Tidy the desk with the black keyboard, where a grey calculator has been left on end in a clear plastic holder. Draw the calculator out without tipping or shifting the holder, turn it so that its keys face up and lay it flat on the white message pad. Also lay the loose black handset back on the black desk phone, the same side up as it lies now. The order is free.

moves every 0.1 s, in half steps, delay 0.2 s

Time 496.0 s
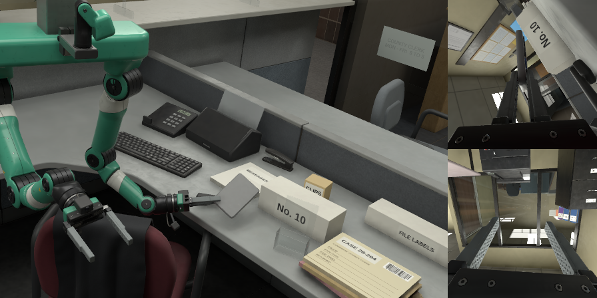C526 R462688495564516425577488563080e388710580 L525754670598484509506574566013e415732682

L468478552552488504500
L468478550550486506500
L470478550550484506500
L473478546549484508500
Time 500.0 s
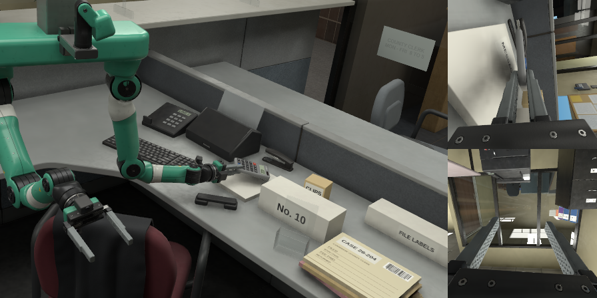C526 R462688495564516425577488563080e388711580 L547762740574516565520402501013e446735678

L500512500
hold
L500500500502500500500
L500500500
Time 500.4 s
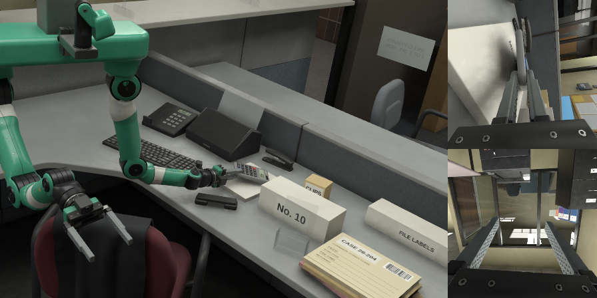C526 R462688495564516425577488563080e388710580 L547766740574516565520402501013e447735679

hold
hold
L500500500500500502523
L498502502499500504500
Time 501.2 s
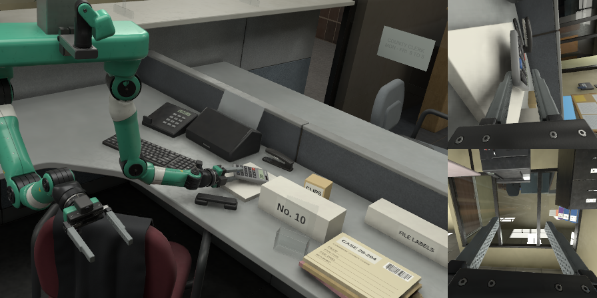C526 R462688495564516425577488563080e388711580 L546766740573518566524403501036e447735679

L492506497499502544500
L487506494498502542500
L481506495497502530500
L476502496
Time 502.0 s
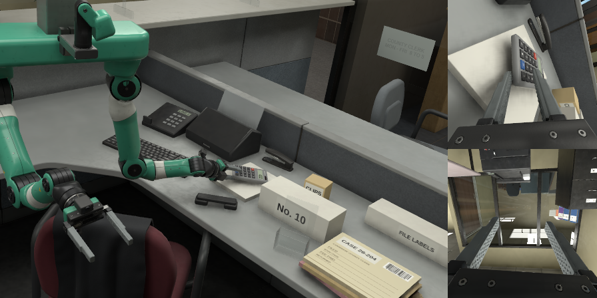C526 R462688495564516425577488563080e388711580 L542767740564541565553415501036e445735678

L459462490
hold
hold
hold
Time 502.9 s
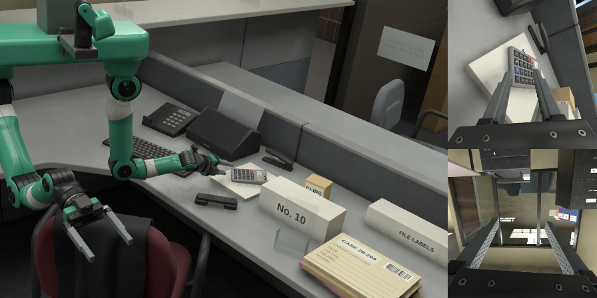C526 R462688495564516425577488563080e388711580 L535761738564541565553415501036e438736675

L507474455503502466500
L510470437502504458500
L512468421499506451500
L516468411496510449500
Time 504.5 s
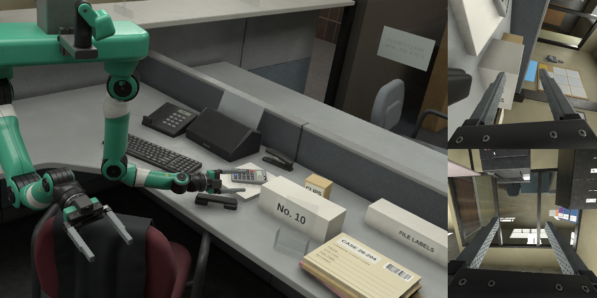C526 R462688495564516425577488563080e388711580 L551753701595505530495406534058e433736674

L532492460459536502500
L529486456459536504500
L526486447461536506500
L523484441462536510500
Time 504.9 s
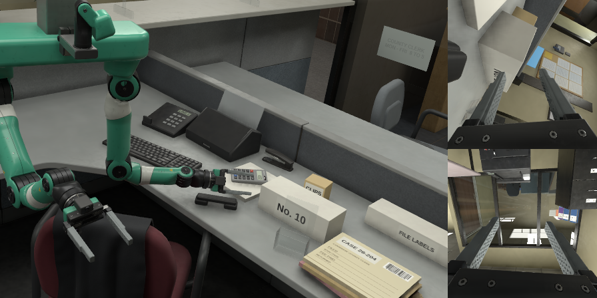C526 R462688495564516425577488563080e388710580 L556752695599510509503416554058e437736675

L522488433461534514500
L521494428463532519500
L520502422462528524500
L519510418463526529500
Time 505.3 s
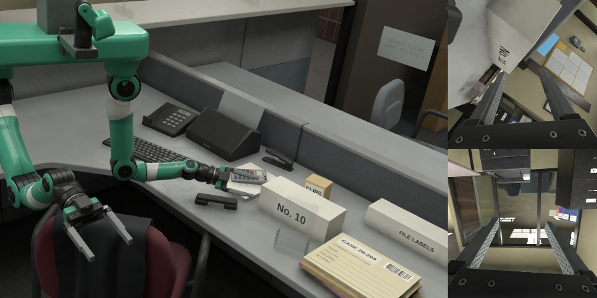C526 R462688495564516425577488563080e388711580 L560750686598515488519430569058e441736676

L521518416464520535500
L521524416466514537500
L525530415467506542500
L526530413469500542500
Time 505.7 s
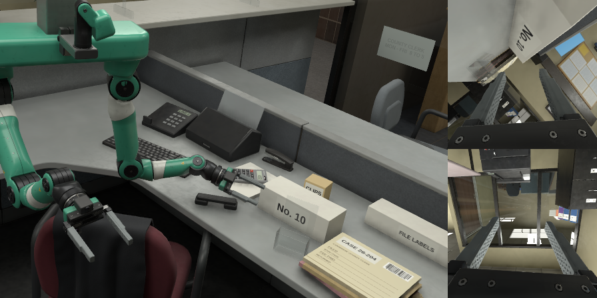C526 R462688495564516425577488563080e388711580 L564753671591529472540451578058e446735677

L528530409469494544500
L529528405469492544500
L527528403469492544500
L525526405471494544500
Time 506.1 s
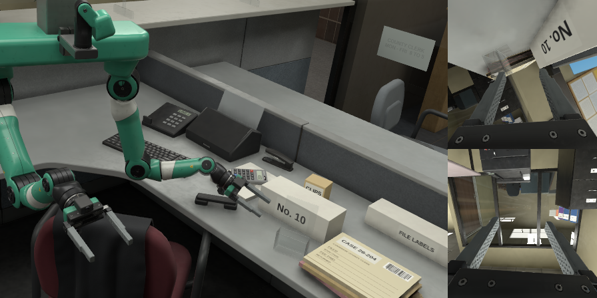C526 R462688495564516425577488563080e388711580 L567757659585543468546472584058e454734676

L517522418474496538500
L510516435479500533500
L502510458486502522500
hold
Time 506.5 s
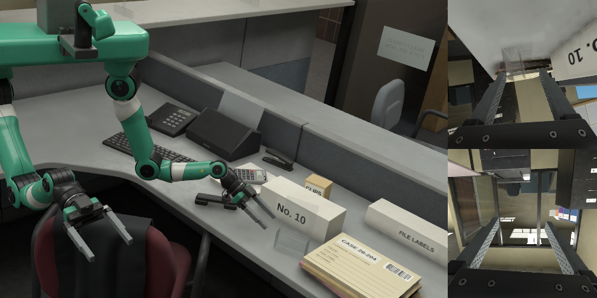C526 R462688495564516425577488563080e388711580 L571761645575555463547495588058e464731673

L499502492
hold
hold
hold
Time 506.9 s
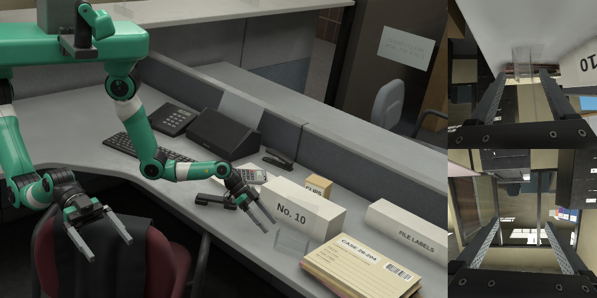C526 R462688495564516425577488563080e388711580 L571761643572557461548500588058e466730672

L515510492
L531520484
L544528478
L546528477
L542528480
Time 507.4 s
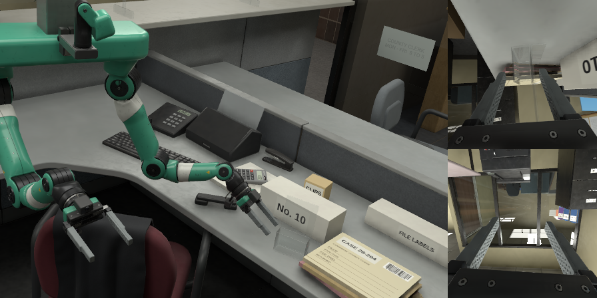C526 R462688495564516425577488563080e388711580 L575764641572557460549500587058e469728672

L535524481
L529520484
L522514487500500500497
L515510492
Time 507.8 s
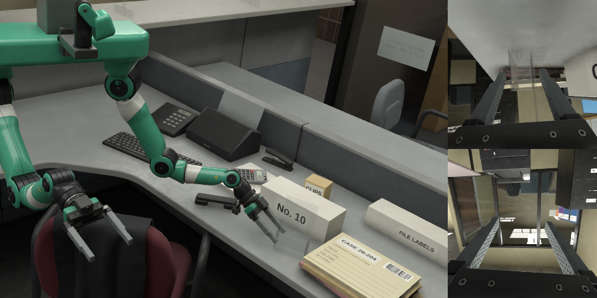C526 R462688495564516425577488563080e388711580 L580768638572557460549500587058e476725670

L509506497500500500497
L504502499500500500497
L502502500500500500497
L500500500500500500497
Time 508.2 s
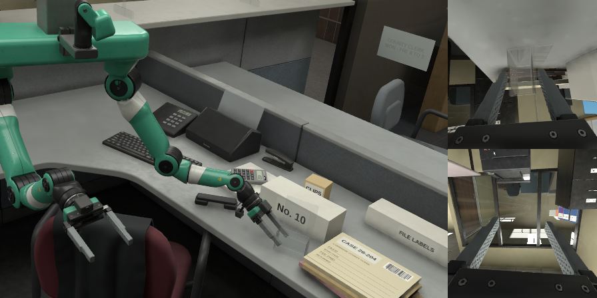C526 R462688495564516425577488563080e388711580 L582769637572557460549500587050e478723669

L500500500500500500497
L500500500500500500497
L500500500500500500497
L500500500500500500497
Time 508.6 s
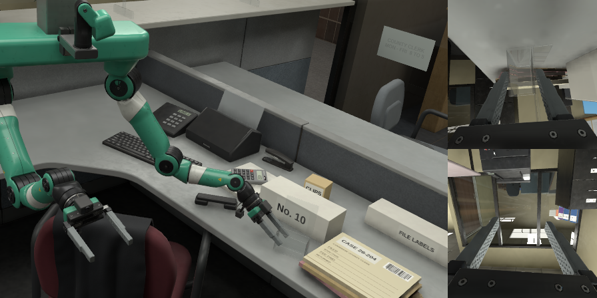C526 R462688495564516425577488563080e388710580 L582769637572557460549500587044e478723669

L500500500500500500497
hold
L500500500500500500497
L500500500500500500497
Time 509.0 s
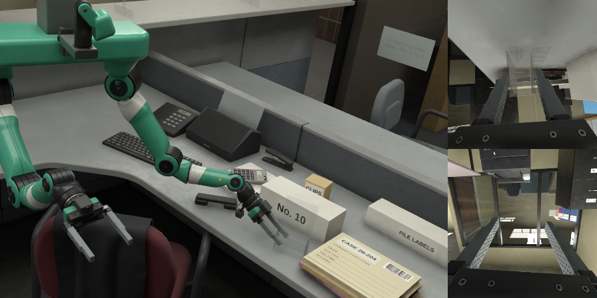C526 R462688495564516425577488563080e388710580 L582769637572557460549500587043e478723669

L500500500500500500497
L500500500500500500497
L500500502500500500497
L495500509500504502497
L487500518500510502497
L479500529500516502497
L472500536500522500500
L469500542500526500497
L467500543500528500500
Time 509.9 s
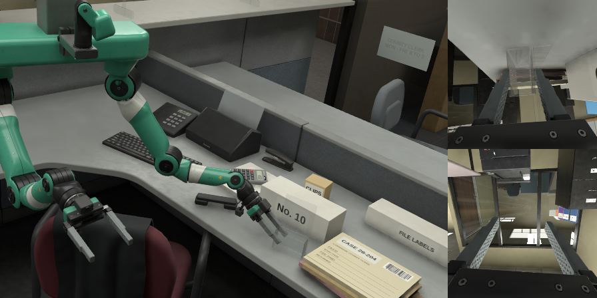C526 R462688495564516425577488563080e388710580 L580769640569558456554500584043e477724672

L470500540500526502500
L474500536500522502497
L479500529500518500497
L482500524500514500497
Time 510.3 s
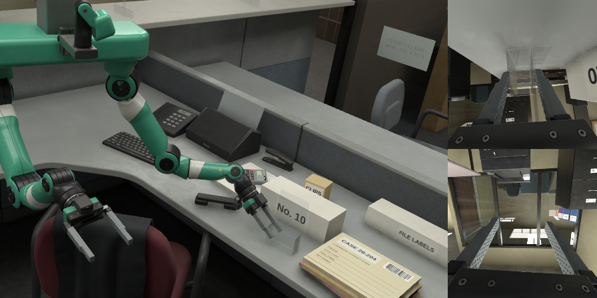C526 R462688495564516425577488563080e388710580 L575769647562558446566500575043e477724677

hold
L495500507498504500497
L498500502498502500497
hold
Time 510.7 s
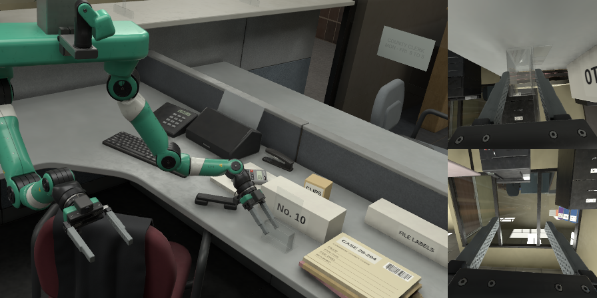C526 R462688495564516425577488563080e388710580 L573769650558557443570500571043e477724679

hold
L500500500500500502500
hold
hold
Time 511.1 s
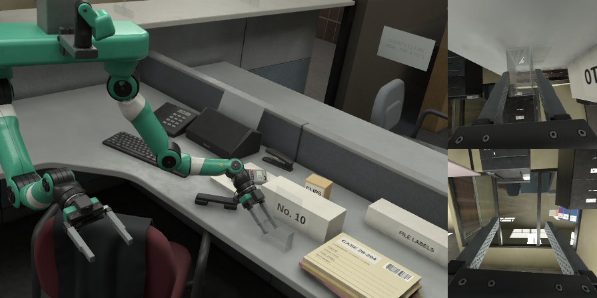C526 R462688495564516425577488563080e388711580 L573769650558557442571500571043e477724680

hold
L500502500500500500519
hold
hold
L500500500
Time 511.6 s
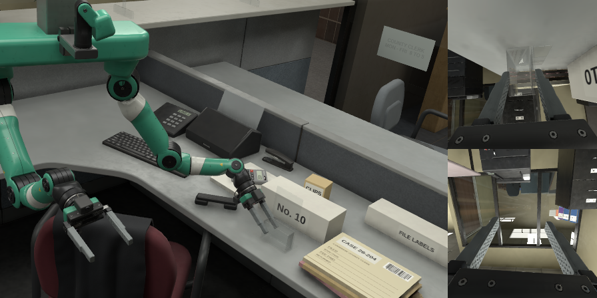C526 R462688495564516425577488563080e388710580 L573769650558557442570500571056e477723680

hold
hold
L498498502
L490490511
L479480521
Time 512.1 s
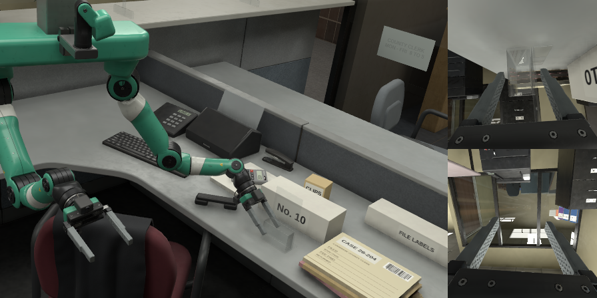C526 R462688495564516425577488563080e388710580 L573769650558557442570500571062e477724680

L464464537
L452456547
L450452549
L455456544
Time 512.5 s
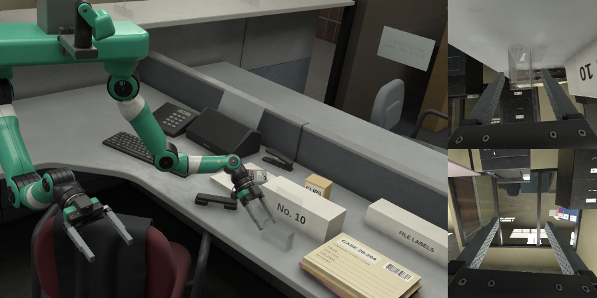C526 R462688495564516425577488563080e388710580 L568765654558557442570500571062e473726681

L469470530
L483482516
hold
hold
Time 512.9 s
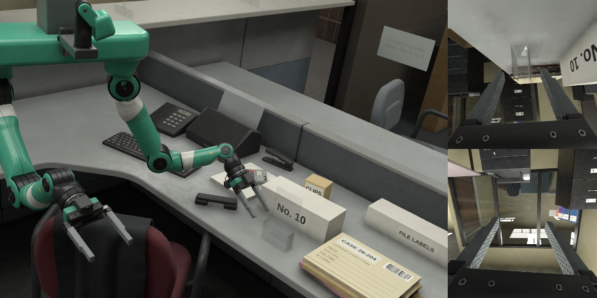C526 R462688495564516425577488563080e388710580 L563759660558557442570500571062e468728682

hold
hold
L490494515500492500500
L475490531500482502500
L451494555502468502500
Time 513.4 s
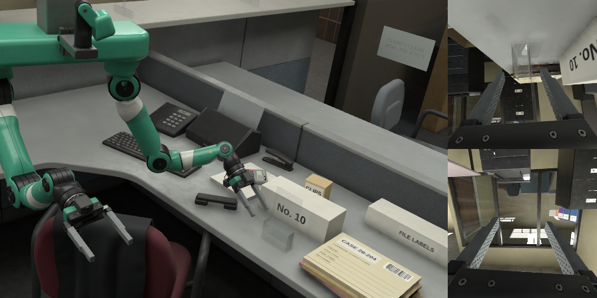C526 R462688495564516425577488563080e388710580 L562759660558557442570500571062e468728683

L428504576501460504500
L412510588503454507500
L405514595503452507500
L403514594503452507500
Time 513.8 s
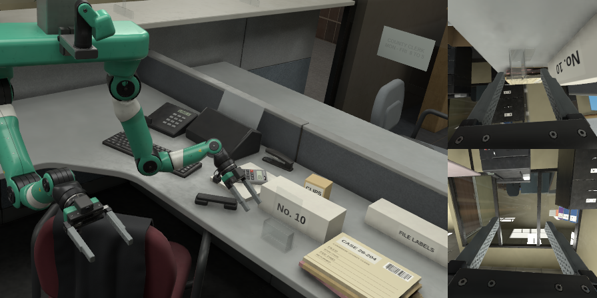C526 R462688495564516425577488563080e388710580 L551759672568559457553501585062e455733681

L401514594503450505500
L397514593503450505500
L397514591503452505500
L409516579503458505500
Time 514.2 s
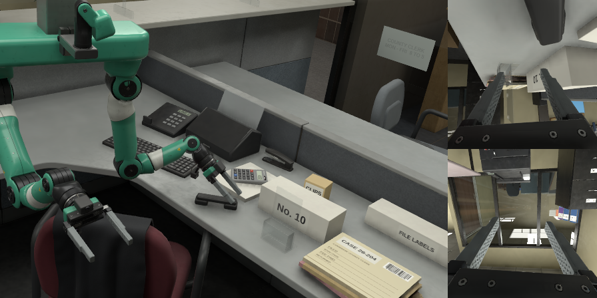C526 R462688495564516425577488563080e388710580 L536761687575562477529501596062e439736676

L425516563503466505500
L451512541503476505500
hold
hold
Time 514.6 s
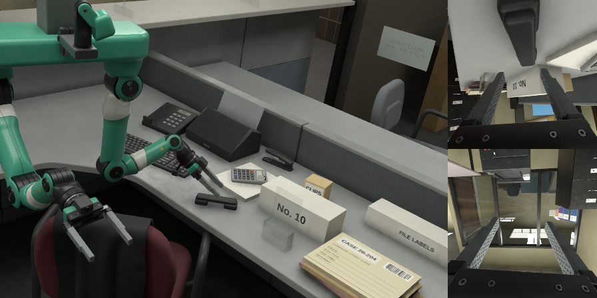C526 R462688495564516425577488563080e388710580 L524763697576564491511500599062e429735669

hold
hold
hold
L516512498498500500500
L529526496
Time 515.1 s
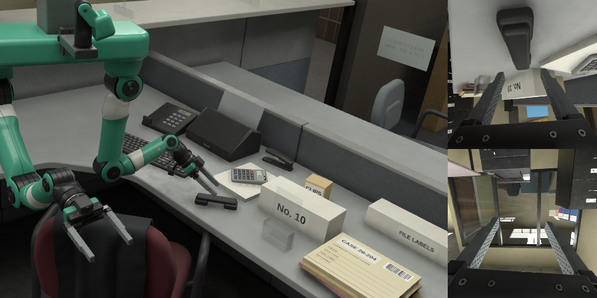C526 R462688495564516425577488563080e388711580 L524763697576564493510499600062e428735668

L533540497
L525550498
L512550498
L506548499
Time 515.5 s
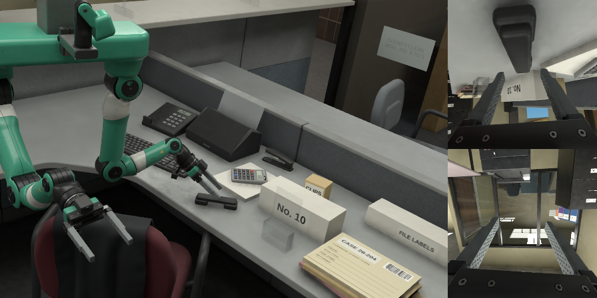C526 R462688495564516425577488563080e388710580 L528769697576564492510500600062e430735670

L502540498
L500532498500500500460
L500520500500500500460
L500512500500500500460
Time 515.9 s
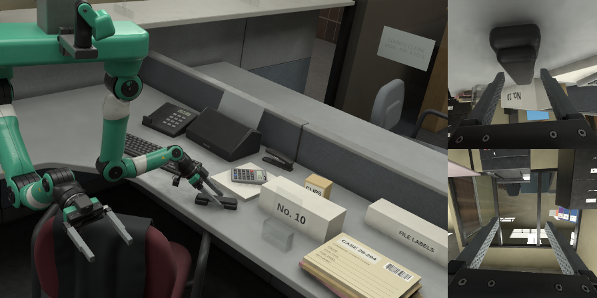C526 R462688495564516425577488563080e388710580 L529775697576564492510500600062e430735670

L500506500500498500460
L500502500500500500460
L500502500500500500464
hold
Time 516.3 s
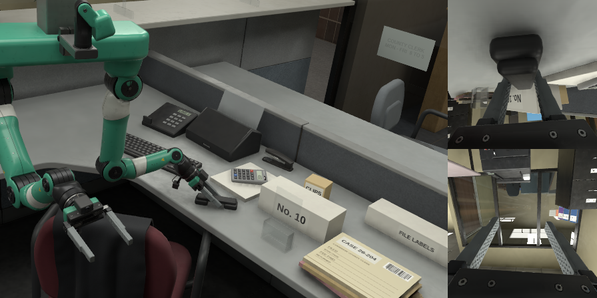C526 R462688495564516425577488563080e388710580 L529776697576564492510500600036e429735670

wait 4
L500486500
L500468500
L500440500
L502420500500498500500
L502414500
